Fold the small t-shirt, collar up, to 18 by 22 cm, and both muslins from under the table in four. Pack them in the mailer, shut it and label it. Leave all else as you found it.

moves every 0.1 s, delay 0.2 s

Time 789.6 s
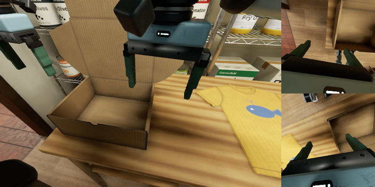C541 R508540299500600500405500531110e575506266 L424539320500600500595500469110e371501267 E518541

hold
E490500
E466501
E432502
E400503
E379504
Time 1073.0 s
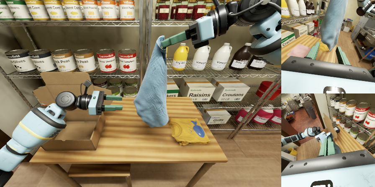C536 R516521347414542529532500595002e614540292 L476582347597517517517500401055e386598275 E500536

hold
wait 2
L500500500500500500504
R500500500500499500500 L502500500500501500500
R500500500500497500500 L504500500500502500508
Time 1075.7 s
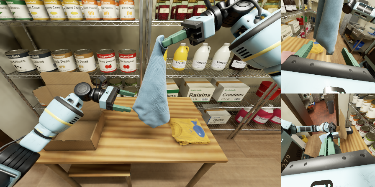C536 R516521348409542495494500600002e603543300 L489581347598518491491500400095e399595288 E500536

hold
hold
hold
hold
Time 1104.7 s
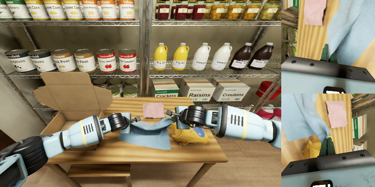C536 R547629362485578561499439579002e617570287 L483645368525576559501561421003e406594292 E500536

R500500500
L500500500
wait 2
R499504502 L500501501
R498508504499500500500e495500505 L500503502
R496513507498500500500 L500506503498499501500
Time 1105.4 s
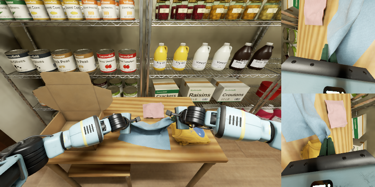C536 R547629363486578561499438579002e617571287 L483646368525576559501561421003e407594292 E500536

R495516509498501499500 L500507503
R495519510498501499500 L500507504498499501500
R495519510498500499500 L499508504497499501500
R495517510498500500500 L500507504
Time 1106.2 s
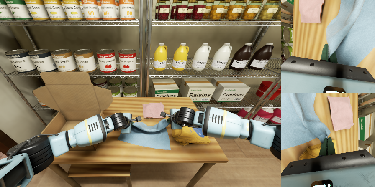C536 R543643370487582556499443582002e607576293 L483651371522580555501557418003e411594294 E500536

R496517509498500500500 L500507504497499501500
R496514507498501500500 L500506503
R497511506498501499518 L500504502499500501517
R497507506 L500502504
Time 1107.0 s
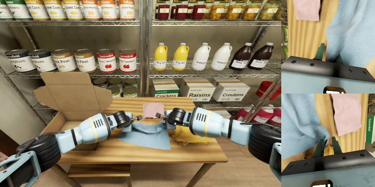C536 R540654377489584552499447585036e597580297 L483655374520583552501553415036e416594296 E500536

R500477496494500498500 L494476494494499502500
R500470489492501498500e505478504 L491467489492498503500
R500470484491501498500e507478503 L490466486491498504500
R500479489e505486502 L494476491
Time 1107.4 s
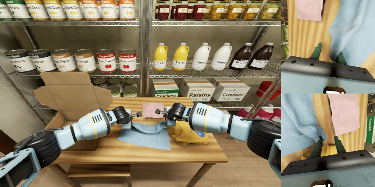C536 R540646376491588546498453588040e598574299 L481647373518587546501547412040e413588298 E500536

hold
L500500500499500500500
R500499500
hold
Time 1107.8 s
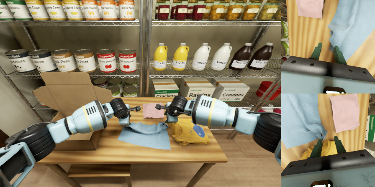C536 R540639372493591541499459591040e599570300 L479639370515590541501541409040e412585299 E500536

hold
hold
hold
R499501493498501500500 L497501496498501501500
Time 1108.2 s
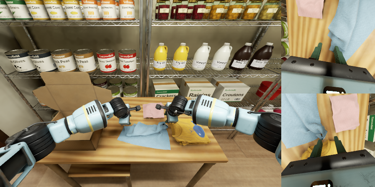C536 R540639372493591541499459591040e599570299 L479639370515590540501541409040e412585299 E500536

R499501485495502499497 L494501492496502503497
R499502476493502498500 L491502489494503504500
R499503471492502498500 L489504487492505505497
R499505469491503498500 L488506486491505506500
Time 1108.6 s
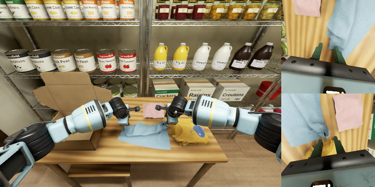C536 R540640367495593536500464593037e600570299 L477640367513593535497536407037e411584299 E500536

R500506471490503498495 L488507486491505506500
R500507473490502498500 L489509486492505506500
R500508474490502498500 L489510487492505506500
R499511475490502499500 L490512487491505505500
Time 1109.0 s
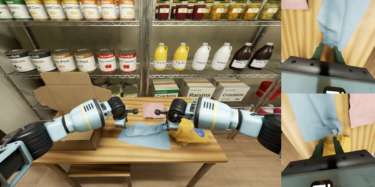C536 R540642354498597523503477597032e602570298 L472643361508597522487523404034e410583299 E500536

R499515476490502500500 L490514488490505504497
R500520478490501500500 L491519488490506504500
R500524481490501500500 L492521489491506503500
R500526487492501500500 L495523492493504502500e509504500
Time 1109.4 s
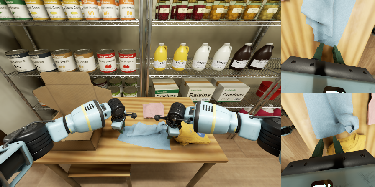C536 R540648344500600508505492600032e601573298 L468649356502600508478509403031e411584299 E500536

R500525494495500500500 L498523497495502502500e511504501
R500521498 L500520499
R500518499 L500518499
R500507501 L500508501
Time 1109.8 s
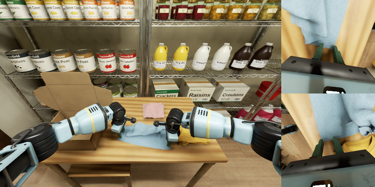C536 R540659340500600500506500600032e598579297 L467659353500600500474500403031e415587299 E500536

L499502500500501500500
hold
L500500500500500500500
hold
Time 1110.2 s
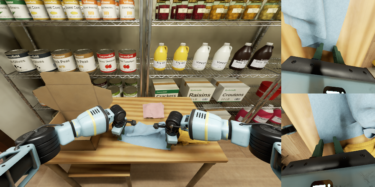C536 R540661340500600500505500600032e598579297 L467661353500600500473500404031e416588299 E500536

R500502500 L500502500
R500503500 L500503500
R500503500 L500503500
R500503500 L500503500
R500503500 L500503500
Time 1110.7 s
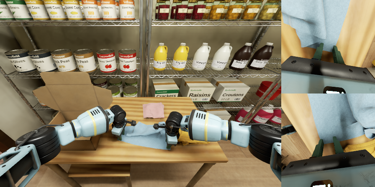C536 R540662340500600500506500600032e598580297 L467662353500600500474500404031e416588299 E500536

R500504500 L500504500
R500503500 L500504500
R500503500 L500504500
R499503501 L500504500
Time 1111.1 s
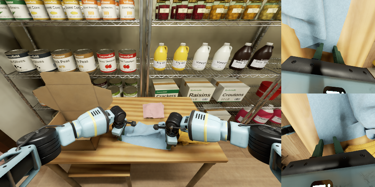C536 R540663340500600500506500600032e597581297 L467663354500600500474500404031e417589299 E500536

R499504501
R500504501
R500504500500500500497
R500504500500500500509
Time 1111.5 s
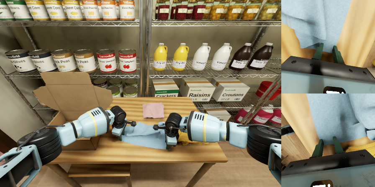C536 R540664340500600500505500600032e597581297 L467663354500600500473500404031e417589299 E500536

hold
hold
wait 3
R501504500500500500494 L500504500500500500493
R501503500 L500503500
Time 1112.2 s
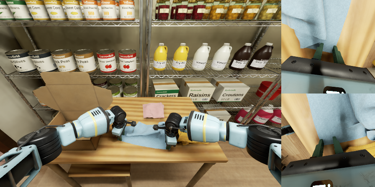C536 R539664340500600500505500600030e597581297 L467663354500600500473500404031e417589299 E500536

hold
hold
R501502501500501500494 L500503500500500500494
hold
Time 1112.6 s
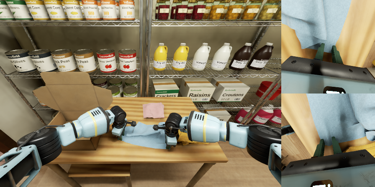C536 R539664340500600500505500600025e597581297 L467663354500600500473500404025e417589299 E500536

R501503501
hold
R501503500500500500493 L500504500500500500493
hold
R501504500
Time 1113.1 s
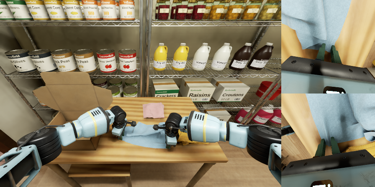C536 R540664340500600500506500600013e597581297 L467663354500600500473500404014e417589299 E500536

hold
R501504500500500500496 L500504500500500500496
hold
hold
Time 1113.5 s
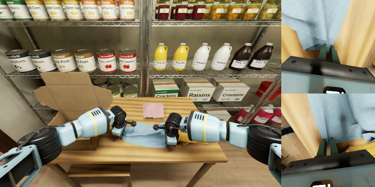C536 R540664340500600500506500600007e597581297 L467663354500600500473500404008e417589299 E500536

hold
R501503500500500500495 L500504500500499500495
hold
L500504500500500500500
R501504500
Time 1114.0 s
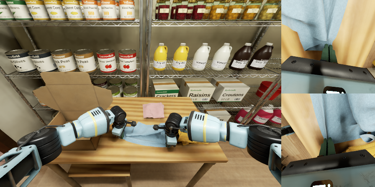C536 R539664340500600500506500600002e597581297 L467663354500600500474500404002e417589299 E500536

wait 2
R501503500
R501502500 L500502500
R501501500
L500501500
R501500500 L500500500
R500499500
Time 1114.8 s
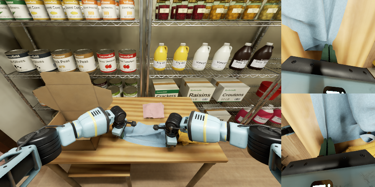C536 R540664340500600500506500600002e597581297 L467663354500600500473500404002e417589299 E500536

L500500500
hold
hold
hold
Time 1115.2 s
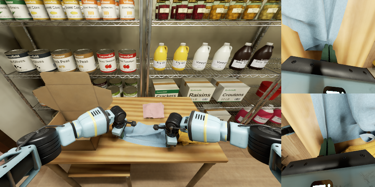C536 R540663340500600500506500600002e597581297 L467663354500600500474500404002e417589299 E500536

hold
hold
L500502499
R500502500
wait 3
R500494500 L500495499
